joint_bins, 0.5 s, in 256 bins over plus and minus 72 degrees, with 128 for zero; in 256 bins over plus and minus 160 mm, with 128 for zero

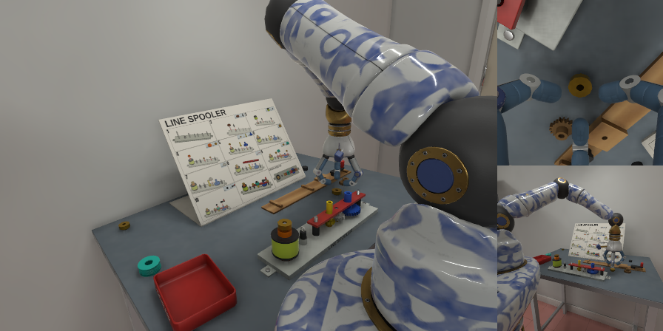R joints 37 58 -49 91 51 56 -83, 243 -484 837, 0 -1 -100, 94 -35 1, 40, tips 0 -28 133, 24 14 133, -24 14 133. Torso joints 530. Base. Camera 131 288 1185, 43 -83 -35, -90 -43 -8

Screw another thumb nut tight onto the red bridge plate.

131 133 134 127 130 123 122 61 128 130 128 126 127 128 129 127 127 128 128 128 128
